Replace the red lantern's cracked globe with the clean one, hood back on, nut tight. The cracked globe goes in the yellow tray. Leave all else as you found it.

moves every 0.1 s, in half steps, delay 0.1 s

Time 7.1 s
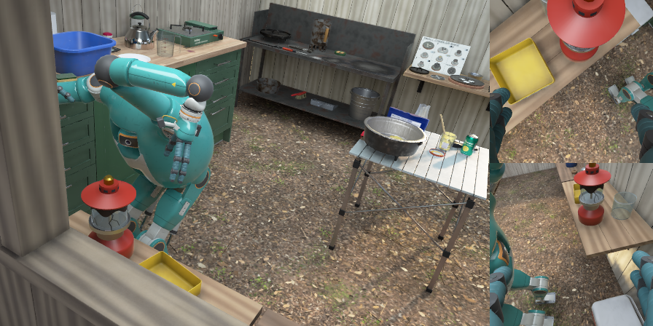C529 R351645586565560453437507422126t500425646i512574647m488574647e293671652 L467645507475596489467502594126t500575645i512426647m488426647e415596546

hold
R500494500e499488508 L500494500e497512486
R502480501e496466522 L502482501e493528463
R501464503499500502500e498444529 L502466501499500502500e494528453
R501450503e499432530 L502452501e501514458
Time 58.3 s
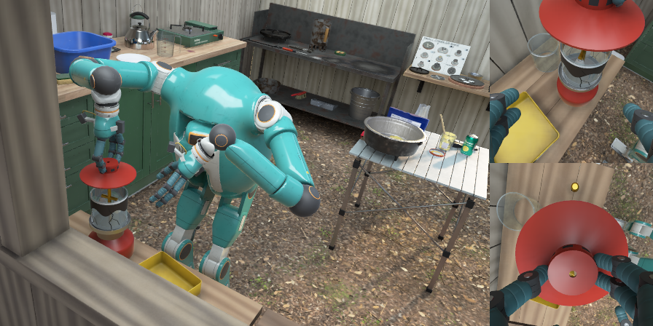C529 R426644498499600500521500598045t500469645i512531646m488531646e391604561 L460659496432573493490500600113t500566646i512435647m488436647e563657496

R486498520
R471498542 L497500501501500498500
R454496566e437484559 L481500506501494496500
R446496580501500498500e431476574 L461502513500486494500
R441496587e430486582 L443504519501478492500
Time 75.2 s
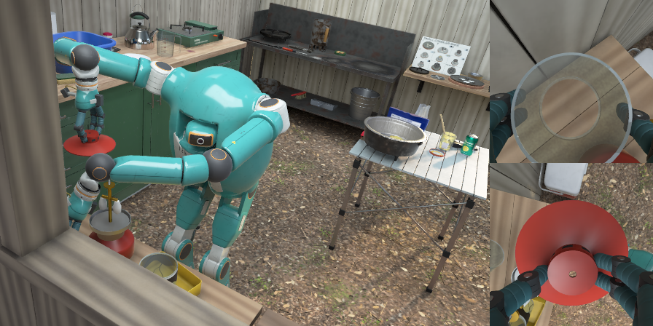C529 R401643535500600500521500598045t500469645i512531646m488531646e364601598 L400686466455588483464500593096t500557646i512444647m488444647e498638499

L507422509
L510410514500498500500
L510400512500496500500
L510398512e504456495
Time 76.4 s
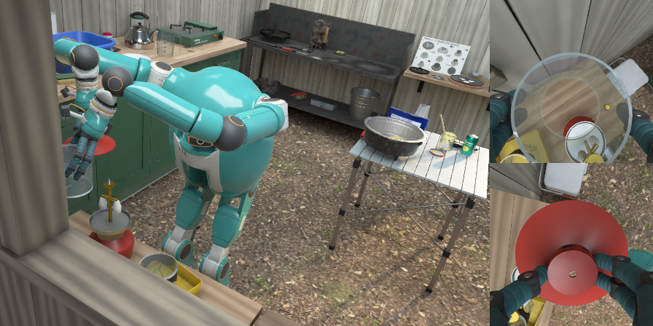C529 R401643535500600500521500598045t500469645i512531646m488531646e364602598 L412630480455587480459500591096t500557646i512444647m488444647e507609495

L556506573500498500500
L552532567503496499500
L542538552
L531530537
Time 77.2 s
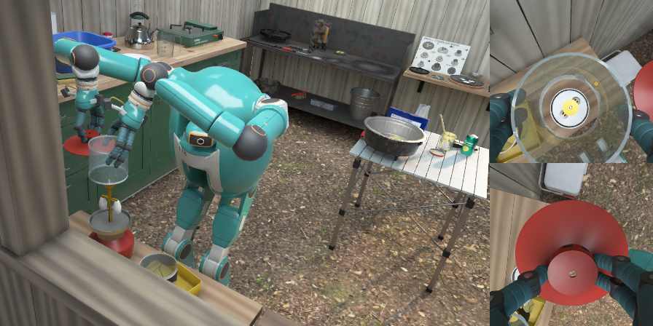C529 R401642535500600500521500598045t500469645i512531646m488531646e364602598 L426635498456587479457500590096t500557646i512444647m488444647e518613490

L500526500
L499554502
L500578500e507552494
L500586500
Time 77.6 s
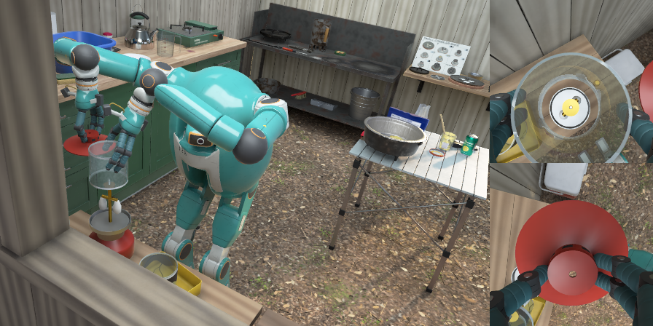C529 R401643535500600500521500598045t500469645i512531646m488531646e364602598 L426642498456587479457500590096t500557646i512444647m488444647e519620489

L500592500
L499590502
L499582502
L500576500
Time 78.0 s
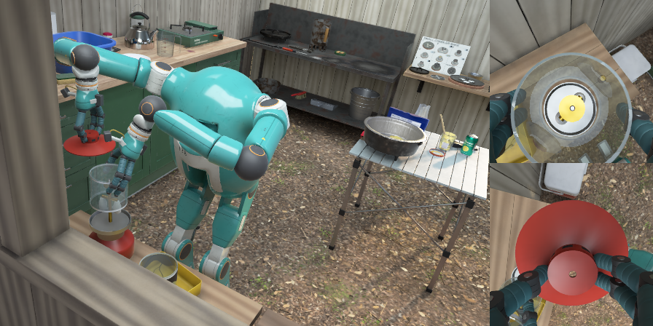C529 R401642535500600500521500598045t500469645i512531646m488531646e364602598 L426662498456587479457500590096t500557646i512444647m488444647e521631489

L502556501
L502538501
L500528500
L500524500
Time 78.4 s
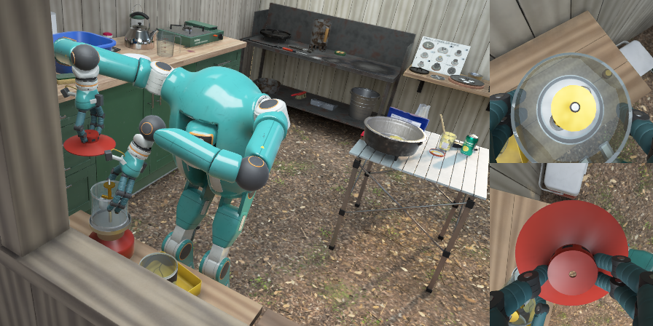C529 R401642535500600500521500598045t500469645i512531646m488531646e364602598 L426673498456587479457500590096t500557646i512444647m488444647e523636489

L500514500
hold
hold
Lt500494500i500504500m500505500
L502500501t500499500i500500501m500500501
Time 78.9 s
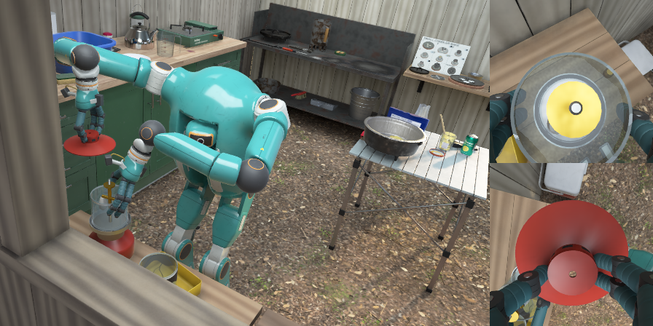C529 R401643535500600500521500598045t500469645i512531646m488531646e364602598 L426675498456587479457500590099t500558646i512442647m488443647e523637489

Lt500502500i500498500m500499500
Lt500503500i500497500m500497500
Lt500504500i500497500m500497500
L502496501t500506500i500495500m500494500
L511476504i500495500
R503498499 L525456507
R513498482 L548446508498508506500
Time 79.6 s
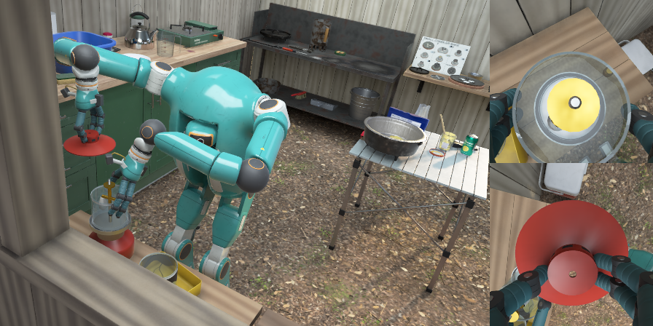C529 R401643535500600500521500598045t500469645i512531646m488531646e364602598 L427673499456587479457500590110t500565646i512437647m488437647e523636489

R528500459 L571446506498516512500
R544502435 L585462496496524516500m500499500
R555502418 L588478489495528518500
R559502413 L586488488495530519500
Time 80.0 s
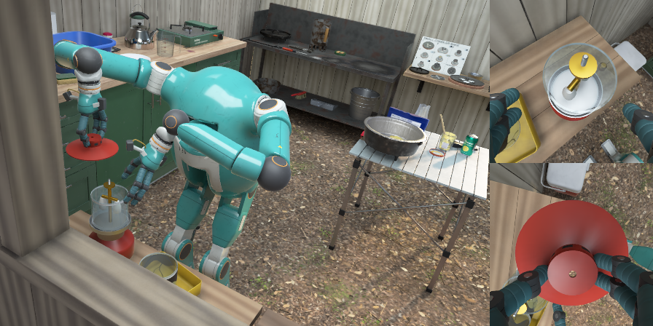C529 R408643525500600501521499598045t500469645i512531646m488531646e370602584 L443662499446582483469499595113t500566646i512436647m488436647e548633487

R559502413e563496419 L582488488495530519500
R558502415e566496427 L566490491496524516500
R556502421e571494433 L546494492498516510500
R544502435e560498448 L523498496499508504500
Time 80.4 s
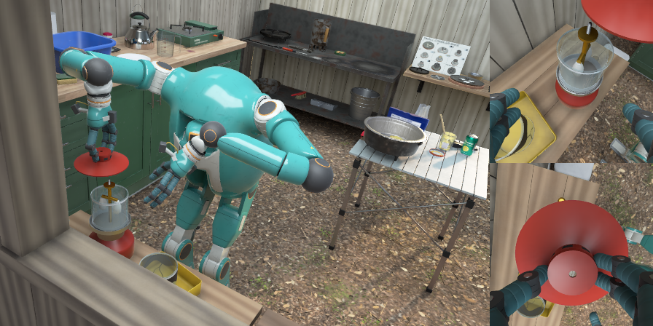C529 R419643508500600501521499598045t500469645i512531646m488531646e381602571 L457660497434575491487500599113t500566646i512436647m488436647e568632492

R531498452 L507498498
R516502476
R505498493497500501500 L498500499500500500500
hold
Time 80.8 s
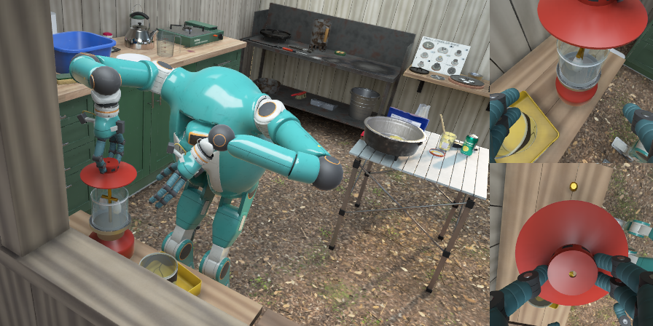C529 R426644498500600501521499598045t500469645i512531646m488531646e391602562 L460660496432573493490500600113t500566646i512436647m488436647e573631494

hold
R500518500
R498536499
R498544499 L500500500
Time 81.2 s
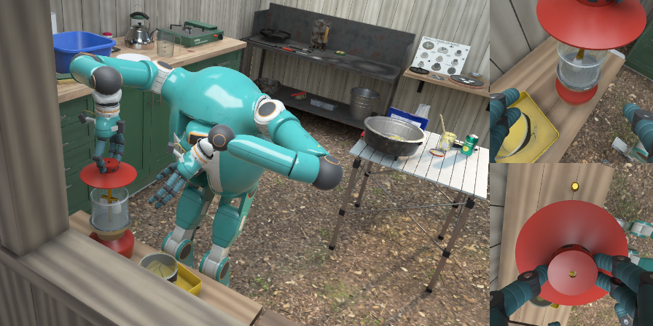C529 R426646498499600500521500598045t500469645i512531646m488531646e390604562 L460660496432573493490500600113t500566646i512436647m488436647e573631494

R500540500
R502534501
R500526500
R500518500
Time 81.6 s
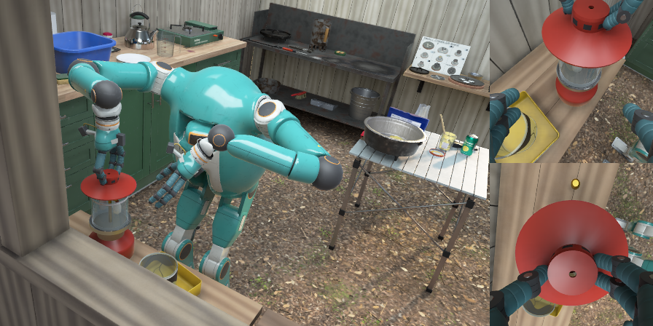C529 R426654498500600500521500598045t500469645i512531646m488531646e389608562 L460660496432573493490500600113t500566646i512436647m488436647e573631494

R500516500
R500510500
R499504502
hold
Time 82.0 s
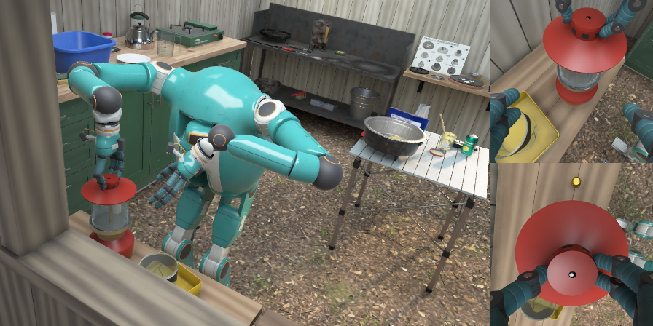C529 R426657497500600500521500598045t500469645i512531646m488530646e389609562 L460660496432573493490500600113t500566646i512436647m488436647e573631494

hold
R499506502
R499512502
R497514501
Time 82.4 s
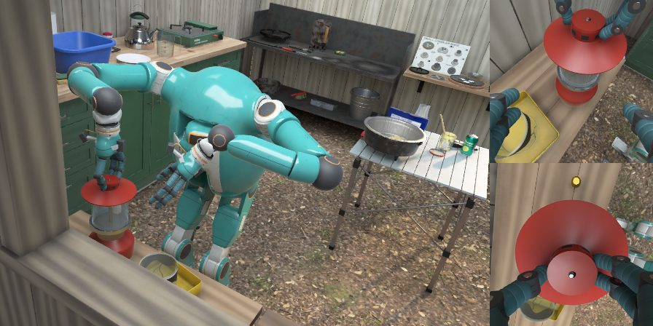C529 R426658497500600500521500598045t500468646i512531646m488530646e388610562 L460660496432573493490500600113t500566646i512436647m488436647e573631494

R497514501t500510498i500492498m500493498
Rt500503500i500497500m500497500
Rt500499500i500501500m500501500
R499498502t500498500i500502500m500502500
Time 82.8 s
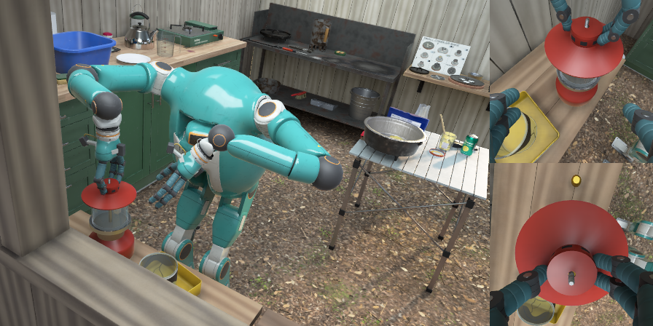C529 R426660497500600500521500598046t500467646i512531646m488530646e388611562 L460660496432573493490500600113t500566646i512436647m488436647e573631494

Rt500497500i500504500m500504500
Rt500497500i500505500m500505500
R500494500t500495499i500505500m500506500
R500474500e504480501
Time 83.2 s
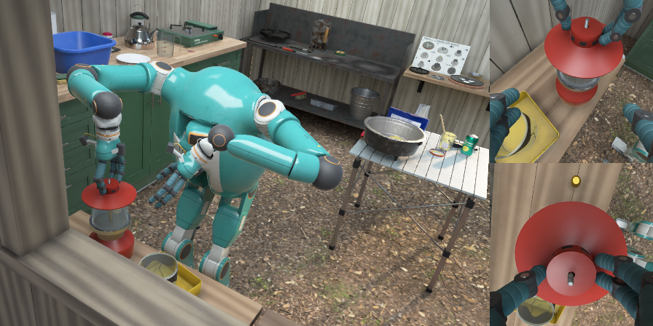C529 R426660498500600500521500598054t500464646i512535646m488534646e388611562 L460660496432573493490500600113t500566646i512436647m488436647e573631494

R495454502t500498500
R470450510
R442460518t500504500i500496500m500496500
R417478526t500512500i500489500m500488500
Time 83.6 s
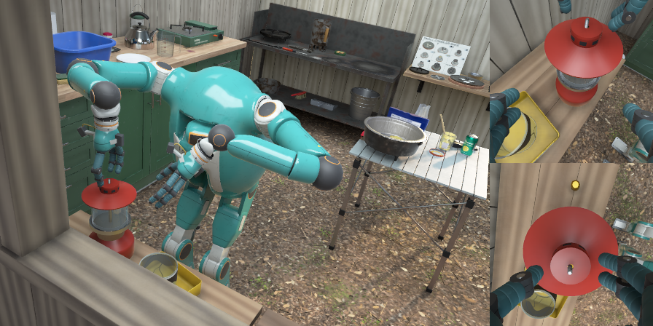C529 R424652499499600500521500598059t500461645i512537646m488538646e387606563 L460660496432573493490500600113t500566646i512436647m488436647e573631494

R405494530t500503500i500498500m500497500
R402504531t500502500i500498500m500498500e450500552
R402512531t500505500i500495500m500495500
R419540527t500505500i500495500m500495500
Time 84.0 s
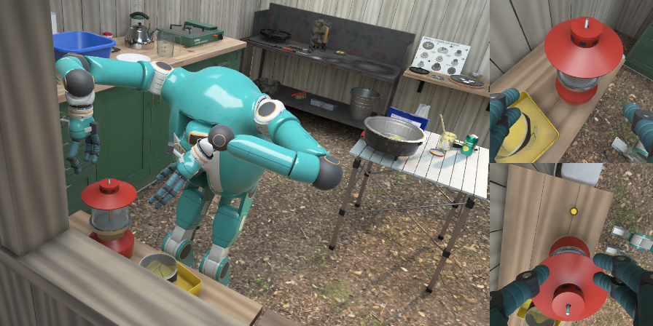C529 R405650505500600500521500598048t500467646i512532646m488532647e377606573 L460660496432573493490500600113t500566646i512436647m488436647e573631494

R441572520t500505500m500495500
R468590511t500504499i500498500
R490600505t500509498i500494499m500494499
R500604500t500502500i500499500m500498500e493544502
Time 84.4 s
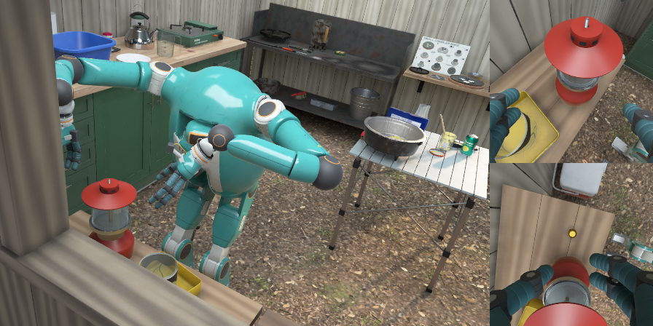C529 R391663509500600500521500598037t500472645i512527646m488527646e370613581 L460660496432573493490500600113t500566646i512436647m488436647e573631494

R500604500t500498500m500501500e496544499
R500604500t500496501m500502501e499548497
R502606501e501550496
R500602500e504550495
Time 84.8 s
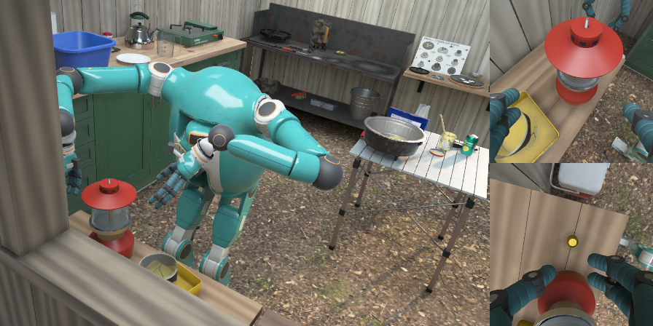C529 R391688509500600500521500598035t500474645i512526646m488526647e369626580 L460660496432573493490500600113t500566646i512436647m488436647e573631494

R499598502e504548495
R502578501
R502556501
R500526500
